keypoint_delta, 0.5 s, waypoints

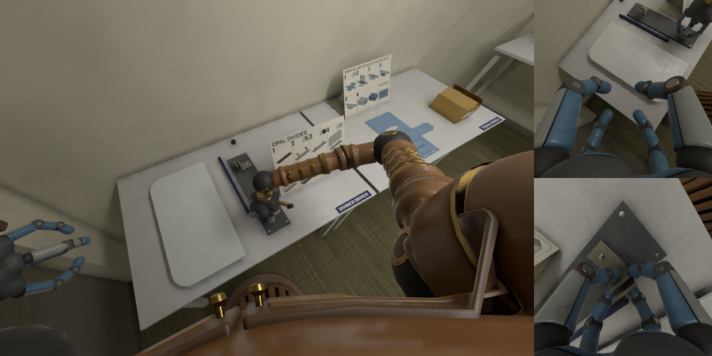R -7 874 370, 1 100 1, -88 1 -48, 19, tips 0 -20 176, 27 -1 178, 0 19 176, -27 -1 179. L -521 541 133, 22 79 57, 90 -39 19, 65, tips 0 42 178, 42 0 179, 0 -42 179, -42 0 179. Base. Head -14 57. Camera 923, 0 84 54, 100 0 0

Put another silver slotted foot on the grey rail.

R500500500510500505491500495t500493501i505500500m500507500r495500500 L500500500500500500500500500t500500500i500500500m500500500r500500500 B500500500 E500500
